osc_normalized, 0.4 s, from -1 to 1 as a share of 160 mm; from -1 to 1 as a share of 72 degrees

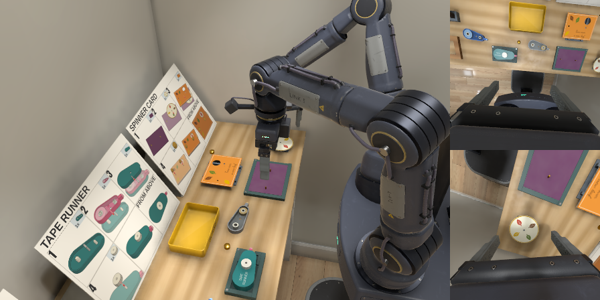R 398 -369 107, 0 0 -100, 91 41 0, 110. L 371 66 324, 0 0 -100, 0 -100 0, 110. Base. Camera 257 795 955, 23 -74 -63, -97 -25 -5

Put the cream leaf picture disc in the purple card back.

[0.024, -0.096, -0.330, -0.002, 0.006, 0.200, -1.00, 0.000, 0.000, 0.000, 0.000, 0.000, 0.000, -1.00, 0.000, 0.000, 0.000]
